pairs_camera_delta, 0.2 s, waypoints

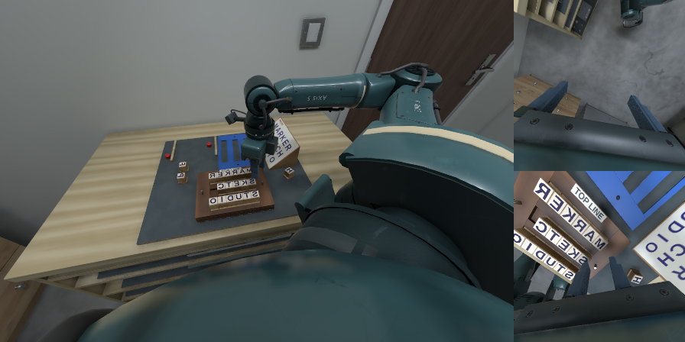R 4 -6 492, -1 69 72, 37 -67 65, 36. L -528 322 86, 0 69 73, 48 64 -60, 110. Base. Head -46 46. Camera 433, 0 -70 -72

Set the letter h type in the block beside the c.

R: position x=+59 y=-15 z=+19 rotation rx=+0.0 ry=+13.4 rz=+13.3 | L: position x=+0 y=+0 z=+0 | base forward=+0 left=+0 turn_left=+0.0 | head pan=+0.1 tilt=+0.0
